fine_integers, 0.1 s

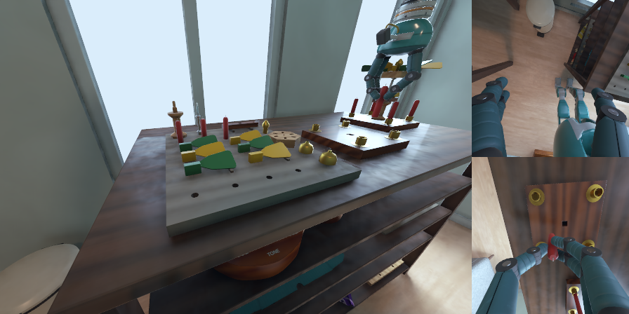R 314 -621 146, -1 1 -100, 97 -22 -1, 4, tips 0 -11 145, 12 9 146, -12 10 146. L 473 243 299, 0 0 -100, 0 -100 0, 126, tips 0 75 145, 12 -74 147, -12 -74 147. Base. Head -35 25. Camera 175 -53 170, 74 -52 -42, -57 -82 0
31434,-62108,14608,-24497,-19505,45,364,0,-1102,14468,1152,906,14613,-1151,1038,14591,47251,24323,29889,31403,11,-65,12610,0,7514,14544,1152,-7404,14656,-1151,-7404,14655,0,0,0,-6108,4367

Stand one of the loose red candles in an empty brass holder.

28154,-65920,14308,-24508,-19503,102,0,0,-183,14070,1152,238,14321,-1151,384,14378,47244,24322,29912,31409,10,-60,12610,0,7514,14544,1152,-7404,14656,-1151,-7404,14655,-14,-14,0,-6086,4372
